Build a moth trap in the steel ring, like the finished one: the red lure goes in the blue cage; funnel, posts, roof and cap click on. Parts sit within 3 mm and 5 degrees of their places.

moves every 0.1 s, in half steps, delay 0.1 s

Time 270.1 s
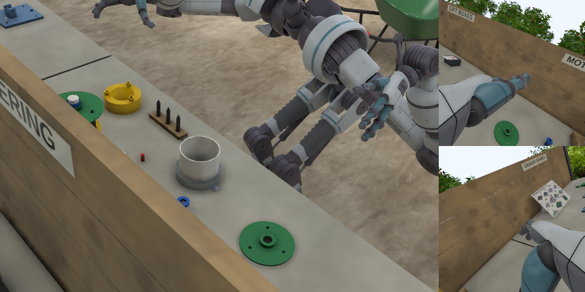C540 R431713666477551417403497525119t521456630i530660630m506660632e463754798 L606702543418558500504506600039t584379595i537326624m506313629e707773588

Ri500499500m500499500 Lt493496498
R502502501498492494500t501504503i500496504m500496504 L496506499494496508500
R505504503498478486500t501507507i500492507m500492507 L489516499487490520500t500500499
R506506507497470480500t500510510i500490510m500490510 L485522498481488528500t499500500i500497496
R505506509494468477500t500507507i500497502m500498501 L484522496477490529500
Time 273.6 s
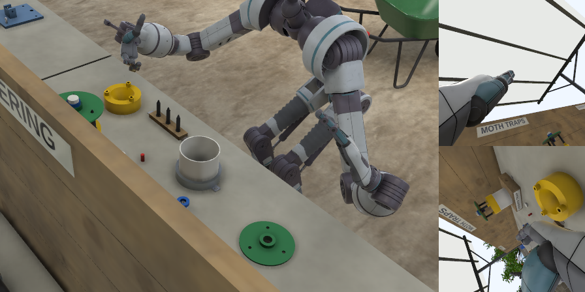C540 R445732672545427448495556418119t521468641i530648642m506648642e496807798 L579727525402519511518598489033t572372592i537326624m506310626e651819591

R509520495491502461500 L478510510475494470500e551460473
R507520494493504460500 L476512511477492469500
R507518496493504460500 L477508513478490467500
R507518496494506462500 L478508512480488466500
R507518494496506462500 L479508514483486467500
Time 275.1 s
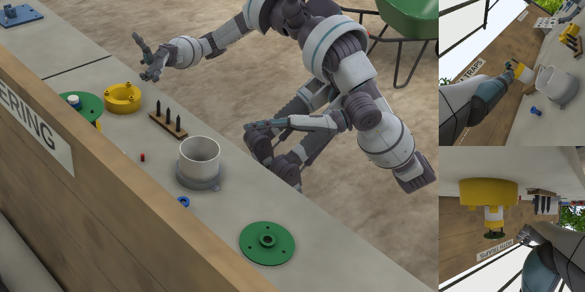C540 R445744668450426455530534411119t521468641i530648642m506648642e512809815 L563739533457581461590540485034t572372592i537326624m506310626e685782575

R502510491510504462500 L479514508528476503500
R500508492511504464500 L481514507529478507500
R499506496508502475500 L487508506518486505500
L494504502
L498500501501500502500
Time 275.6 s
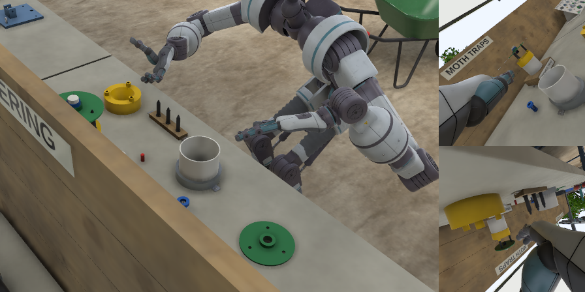C540 R444748666429448453536530412119t521468641i530648642m506648642e498788823 L559742536464588470591541511034t572372592i537326624m506310626e685778572

hold
R499498498502500499500 L500500500502500501500
R499502496505502486500 L492506500511492503500
R498504494509502473500 L484512502522484506500
R498506492513502465500 L480516501529478507500
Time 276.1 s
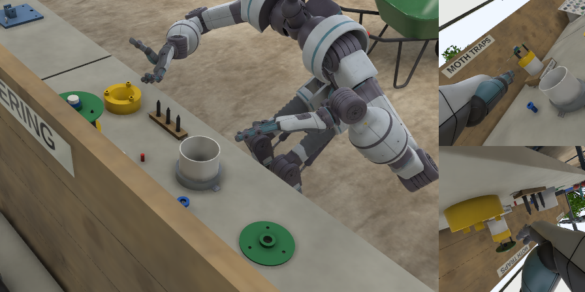C540 R444748665425454452537530412119t521468641i530648642m506648642e493781825 L557743536464589473589542517034t572372592i537326624m506310626e684778572

R496506493517502462500 L481516499529478507500
R496508493517502462500 L487512497520486505500
R496506495517500462500
R496506493517498462500
R494504493517498462500
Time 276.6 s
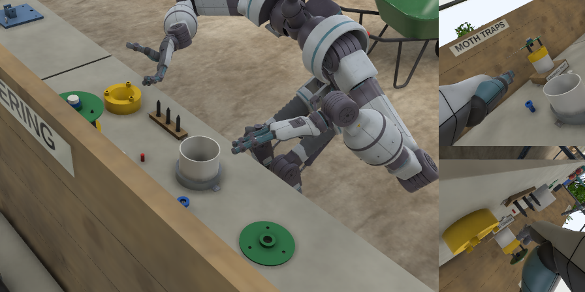C540 R443752663414487450546528415119t521468641i530648642m506648642e481760824 L554746537463592485585540535034t572372592i537326624m506310626e684778571

R493506491519496464500
R493506491519496464500
R493506491519494464500
R492506492517494462500
R492506492517492462500
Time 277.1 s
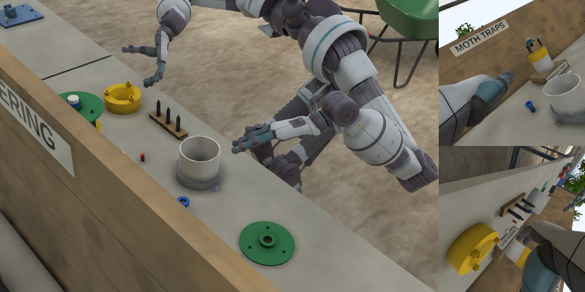C540 R441755661418522448557525421119t521468641i530648642m506648642e474748820 L554746537463591484585540535034t572372592i537326624m506310626e684778571

R491508490519492464500
R491508490520490466500
R491508490517490464500 L500500500
R492508492517488464500
R492510492518488466500
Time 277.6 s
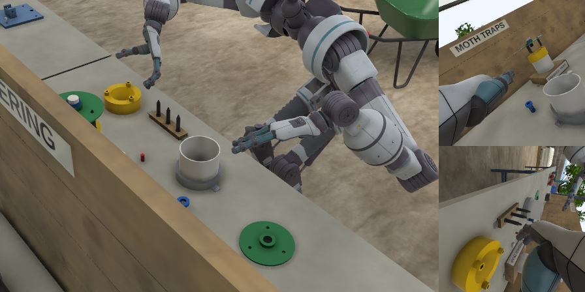C540 R440758659434554448569516430119t521468641i530648642m506648642e468744812 L554746537463591484585541535034t572372592i537326624m506310626e684778571

R492510492518486466500
R492512492518486466500
R494510493516484467500
R494510493514484469500
R497508497511490478500
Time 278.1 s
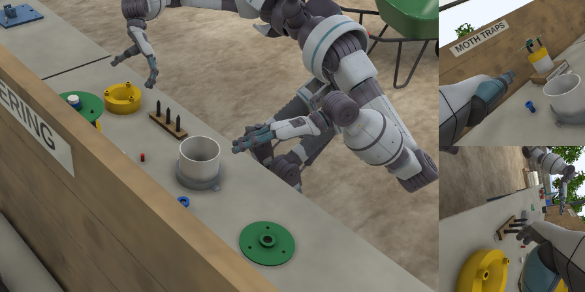C540 R439762658461578450581503442119t521468641i530648642m506648642e462746800 L554746537463591484585541535034t572372592i537326624m506310626e684778571

hold
R500500500
hold
R498502499
R489514489
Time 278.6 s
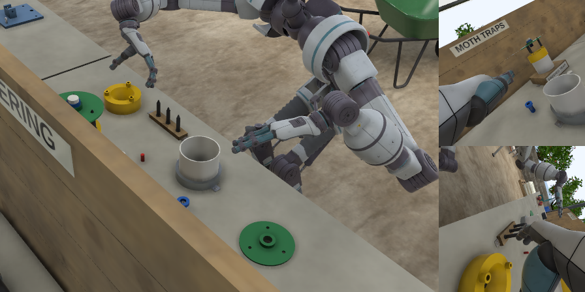C540 R439762657468582452583500444119t521468641i530648642m506648642e461746798 L554746537463591484585541535034t572372592i537326624m506310626e684778571

R479528477
R474538472
R474542474
R480544481
R488548487e502516491
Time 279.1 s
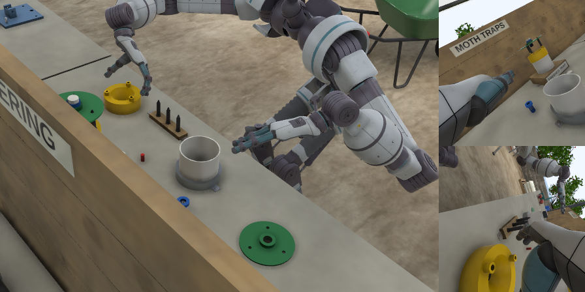C540 R433771652468582452583500445119t521468641i530648642m506648642e459751792 L554746537463591484585541535034t572372592i537326624m506310626e684778571

R494550493e504514499
R497546497e505514503
R498530501
hold
R500500500
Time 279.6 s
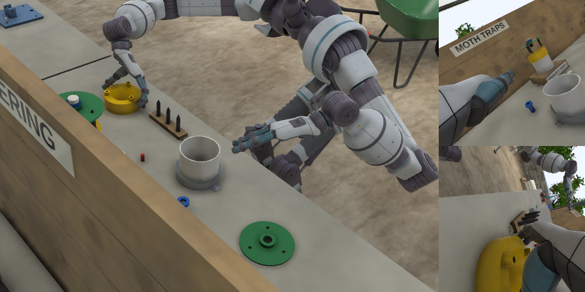C540 R432781650468582452583500444119t521468641i530648642m506648642e460754792 L554746537463591484585541535034t572372592i537326624m506310626e684778571

Rt500501500i500498501m500499501
Rt500505503i500495504m500495504
Rt500505503
Rt500505503i500495504m500495504
Rt500499500i500494504m500495504
Rt500496498i500494504m500495504
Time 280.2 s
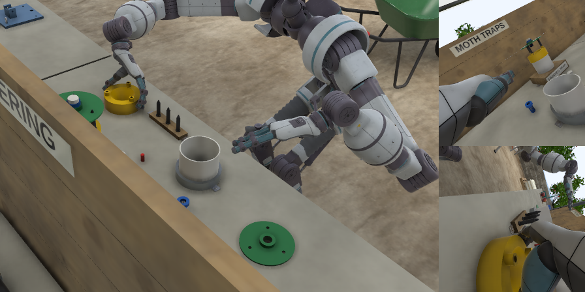C540 R432781650468582452583500444119t521473644i530642646m506643647e460754792 L554746537463591484585541535034t572372592i537326624m506310626e684778571

Ri500494503m500494503
Ri500500499m500494503
Ri500502499m500494503
Rm500495503
Rm500495502
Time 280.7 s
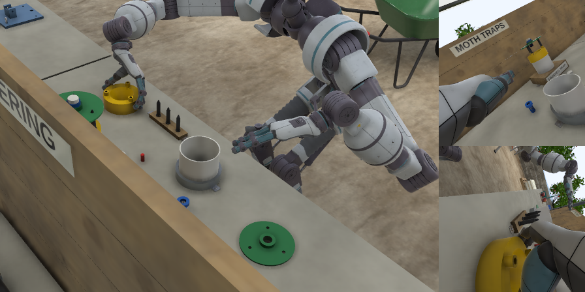C540 R432781650468582452583500444119t521469642i530639648m506634653e460754792 L554746537463591484585541535034t572372592i537326624m506310626e684778571

Rm500495502
Rm500495501
Rt500501500i500498501m500501500
Rt500505502i500495502m500500499
Rt500509504i500492503m500498500
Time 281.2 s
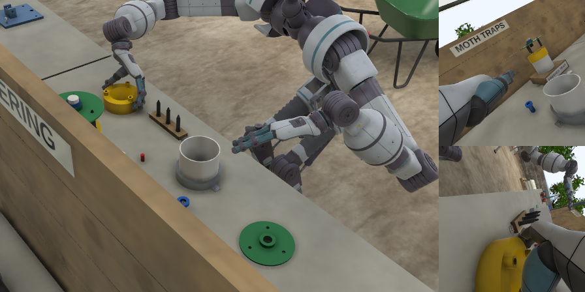C540 R432781650468582452583500444119t521469642i530638649m506630654e460754792 L554746537463591484585541535034t572372592i537326624m506310626e684778571

Rt500510505i500492503m500496501
Rt501507503m500496501
Rt501507503i500492503m500493501
Rt501507502i500491503m500491500
hold
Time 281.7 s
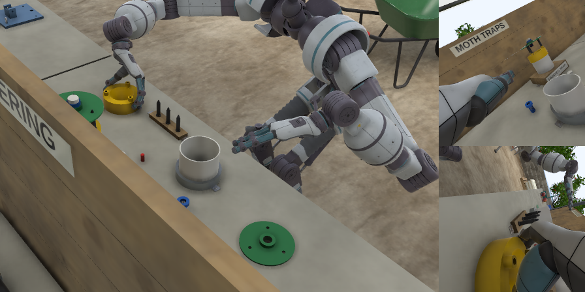C540 R432780650467582452583501444119t521478646i530632651m505628654e460754792 L554746537463591484585541535034t572372592i537326624m506310626e684778571

Rm500492501
Ri499492503
R500502500
R500488500
R500472500
R503448495498498499500
R511428489500494500500t498505501m501493500
R523414471500492500500e480468466
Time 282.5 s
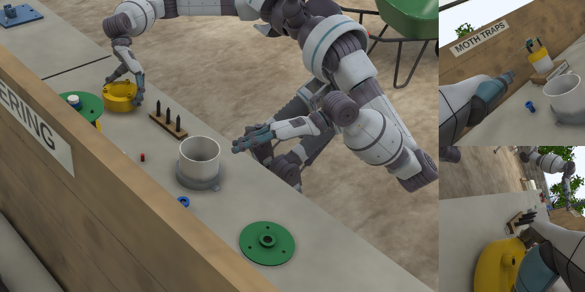C540 R432775650468582452583500445119t523478646i530632652m505627655e459752791 L554746537463591484585541535034t572372592i537326624m506310626e684778571

R535414455500492500500e476466451
R548424441500490500500e477472438
R554434433500488500500e478478427
R561444427500486500500t497506502e479478425
R564452424500486500500
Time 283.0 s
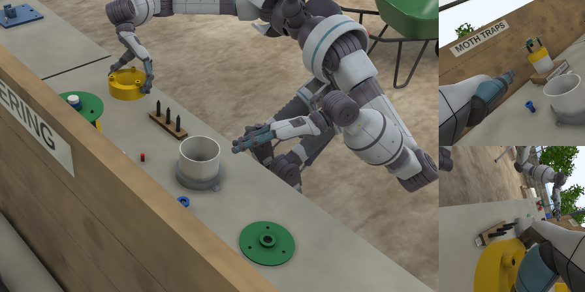C540 R442755638472582449588500452119t522477646i530631652m505627655e454745778 L554746537463591484585540535034t572372592i537326624m506310626e684778571

R565460420500486500500
R567468419500486500500e488486412
R568474417498486501500e492484411
R568476417498486501500e496486410
R568480417498484501500m502493501e500490404
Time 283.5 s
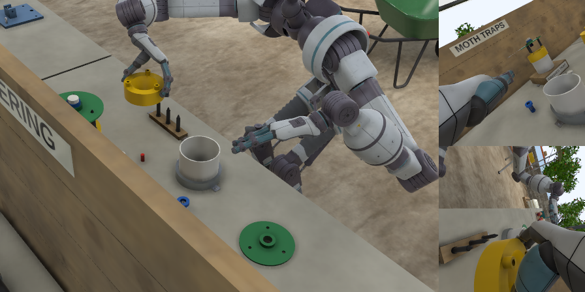C540 R460745617478582447593501463119t521477646i530631652m505627655e450741755 L554746537463591484585540535034t572372592i537326624m506310626e684778571

R570486416500484500500e504490403
R570490416500484500500e509492404
R570494416498486501500e512492408
R570498416498486501500e516494408
R570502416500486500500e521494409
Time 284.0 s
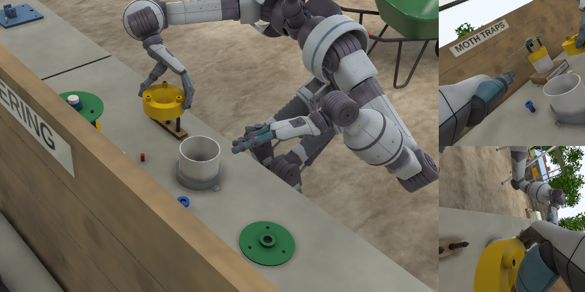C540 R480742593487582444598501478119t521477646i530631652m506627655e452738725 L554746537463591484585540535034t572372592i537326624m506310626e684778571

R570506414500488500500t498505501e525496410
R570512414498488501500e528498413
R568518417498490501500
R565522422498492501500
R558526432498494501500
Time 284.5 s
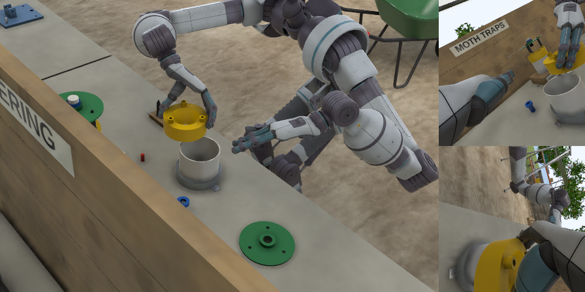C540 R498745571493582443599501489119t521477646i530631652m506627655e460737702 L554746537463591484585540535034t572372592i537326624m506310626e684778571

R545524446498494501500e525506449
R525514470
R508504492
R501500502
hold
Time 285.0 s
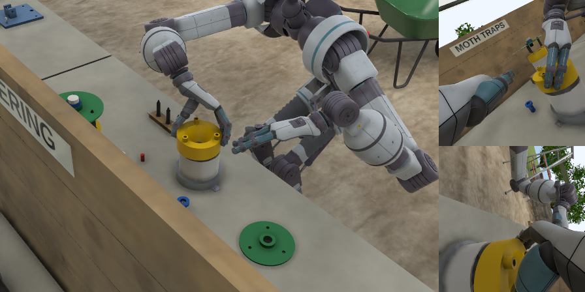C540 R506749561494581442600501492119t521477646i530631652m506627655e464738694 L554746537463591484585540535034t572372592i537326624m506310626e684778571

Ri498494502
R503504503499496498500
R505508509499492498500
R505510509
R502510506
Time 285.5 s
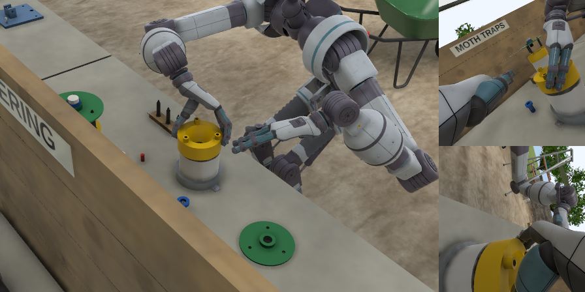C540 R507750562497581442600500495119t521477646i530631652m506627655e464740695 L554746537463591484585541535034t572372592i537326624m506310626e684778571

R501514502502500499500
R500520500
R500522500
R500520500
R500512500
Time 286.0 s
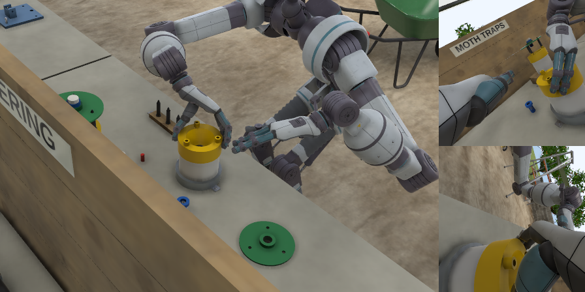C540 R507754563497582442600500495119t521477646i530631652m506627655e464743695 L554746537463591484585541535034t572372592i537326624m506310626e684778571

hold
hold
hold
R499512498t500508503i499492502m501492501
R498522499t501517505i499486504m501488501
R498530499t502520506i499484504m501487501
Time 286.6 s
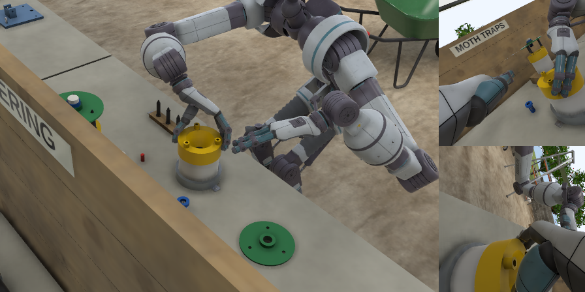C540 R507756563497581442600500495119t519477646i530631652m506627655e464744696 L554746537463591484585541535034t572372592i537326624m506310626e684778571

R499538496m501486501e501516504
R498548494t504523505i500482504m501488500e502518501
R498552492
R497556490
R499558488
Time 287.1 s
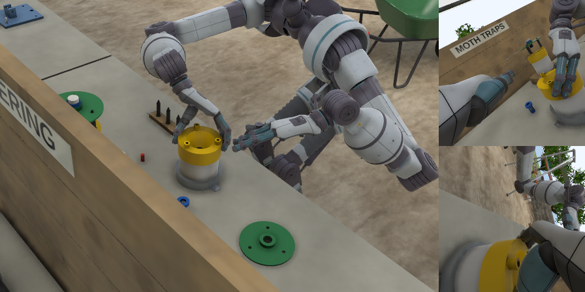C540 R506757564496581441600501494119t512481647i528631652m503630654e463744697 L554745538462591484584541535034t572372592i537326624m506310626e684778571

R501556487
hold
hold
hold
R502540485t505510503i501491503m502492501
R505526486t500499500i500499500m500499500
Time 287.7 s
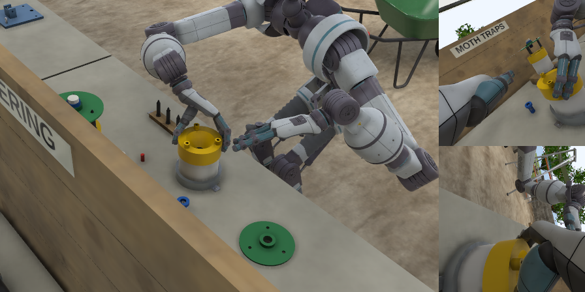C540 R506758564495581441600501494119t511482647i528632651m503631653e463745697 L554745538462591484584541535034t572372592i537326624m506310626e684778571

R505514488i500500499m500501500
R506502490t501500500i500499500m500499500
R504496493t502501500m500499500
Ri499500500m500500499
Rt505496498i499504497m500504497
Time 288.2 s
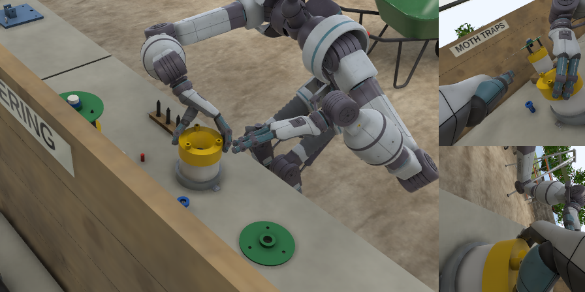C540 R507758563496582442600501495119t511479645i528634650m503633653e464744696 L554746537463591484584541535034t572372592i537326624m506310626e684778571

Rt511491496i500511493m501512492
Rt509486491i501515490m502515490
Rt511486490i502511493
Rt502491492m502506496
Rt492496494i501501500
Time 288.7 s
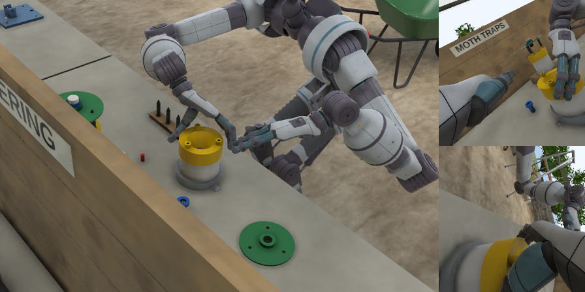C540 R507758563497582442600500495119t525460634i529649641m505649642e464745696 L554746537463591484585541535034t572372592i537326624m506310626e684778571

Rt497499497
Rt500499499
Rt497501499
Rt495502500
Rt497503501
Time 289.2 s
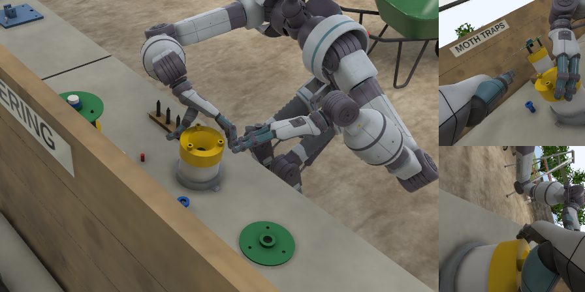C540 R507758563497582442600500495119t518459633i530649641m506649641e464745696 L554746537463591484585541535034t572372592i537326624m506310626e684778571

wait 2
Rt501500500
Rt502499500
Rt502498499
Rt502498499
Rt501498498
hold
Rt500498499
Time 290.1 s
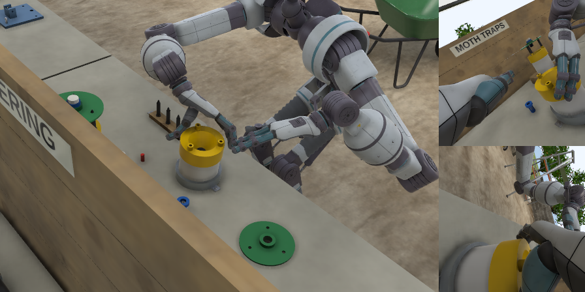C540 R507758563497582442600500495119t520458631i530649641m506649641e464745696 L554746537463591484585541535034t572372592i537326624m506310626e684778571

hold
Rt500498499
hold
hold
hold
hold
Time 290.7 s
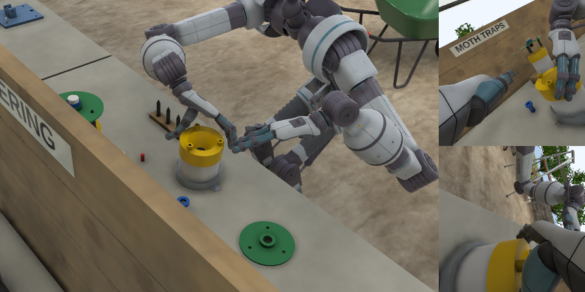C540 R507758563497582442600500495119t520455630i530649641m506649641e464745696 L554746537463591484585541535034t572372592i537326624m506310626e684778571

hold
Rt499501500
hold
hold
hold
Rt499500500
hold
hold
hold
hold
Rt501500500
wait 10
R501496502
R502480506e495484504
R501460510e493472504
R497438519t500505505e490464509
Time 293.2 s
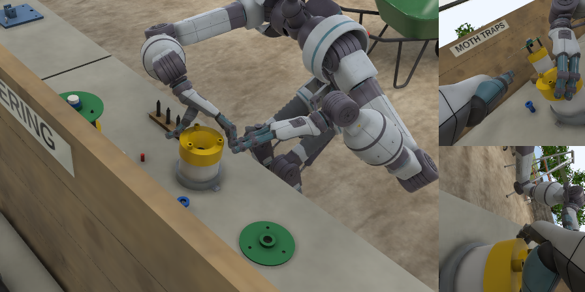C540 R507755563497582442600500495119t520455630i530649641m506649641e463742696 L554746537463591484585541535034t572372592i537326624m506310626e684778571

R495426526t501507508e489462511
R490436530t501508508e488468516
R487456527t501506505
R488478518
hold
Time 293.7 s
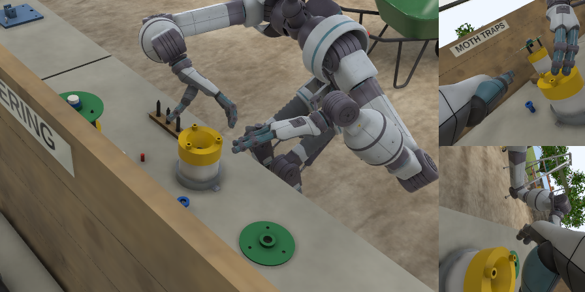C540 R505741569497581442600500495119t521464638i530649641m506649641e461736700 L554746537463591484584541535034t572372592i537326624m506310626e684778571

hold
Rt500500501
hold
Rt501503502i499498502m500491503
Rt501508506i496492507m500455502
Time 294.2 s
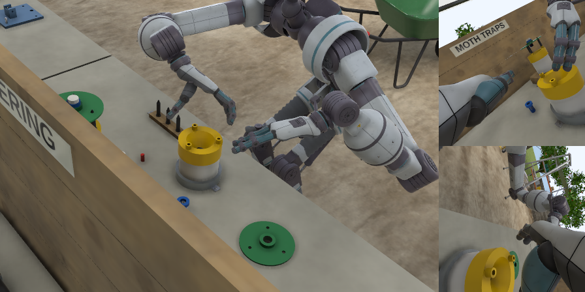C540 R505740570497582442600500495119t521466640i530649641m506649642e461736700 L554746537463591484585541535034t572372592i537326624m506310626e684778571

Rt500515509i493485510m501420480
Rt499517509i494483509m502423455
Rt503512506i496488505m503455453
Rt501507503
Rt500503501m501496490
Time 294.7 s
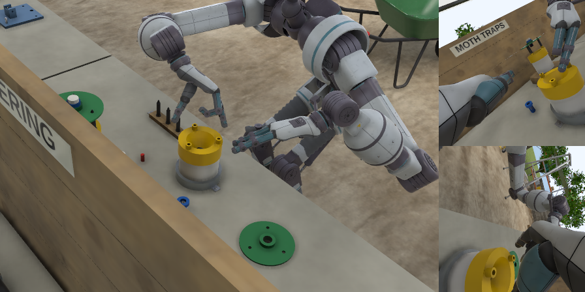C540 R505740570497582442600500495089t523484651i522631652m508557599e461736700 L554746537463591484585541535034t572372592i537326624m506310626e684778571

Rm500499496
hold
Rt500503501i500496501
R493496512t500509501i500489502
R482488532500502500500t500512501i500487502
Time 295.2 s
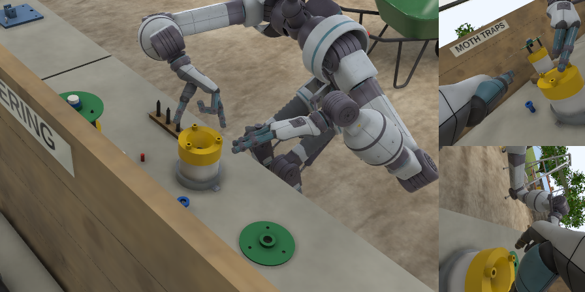C540 R504740571497582442600500495079t522490653i522625654m508555593e460736701 L554746537463591484585541535034t572372592i537326624m506310626e684778571

R466484557499506498500t500512501i500487501e475502561
R455486579499510496500t500511500i500489500e469506581
R448494591498510494500t500510500i500489500e468514596
R447504594500512494500t500511500i500490500e473520603
R445510592500514494500t500511500i500490500e477524606
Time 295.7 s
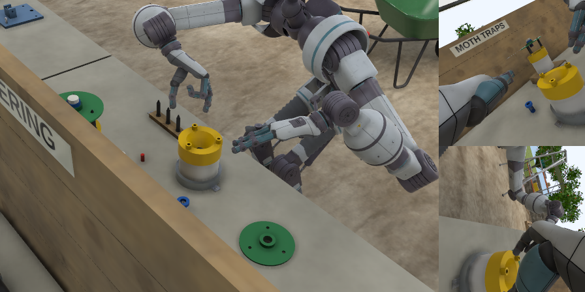C540 R493738591495581442599497487051t522508653i522605655m508555593e453738722 L554746537462591484584541535034t572372592i537326624m506310626e684778571

R447518592500514494500t500511500i500489500e484528606
R448524591500514494500t499510500i500489500e489530609
R448528589500514494500t500509500i501489500e495528609
R450536589500514494500t500509500i501489500e501530608
R451540586500514494500t500509500i500495500e505530609
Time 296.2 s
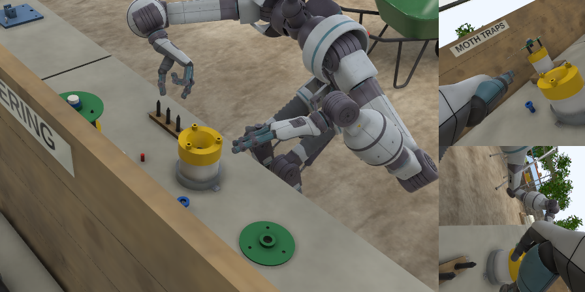C540 R479744614491581442596492474027t522524653i522588655m508555592e451746751 L554746537462591484584541535034t572372592i537326624m506310626e684778571

R453548584500514494500t500509500i500495500e510530605
R453552579500512494500t500502499i500495499e516528602
R461550569501508496500t501510497i502485497m501500497
R469544554501506498500t500501500i500499500m500500501
R480532533t500504500i500498500m500499500
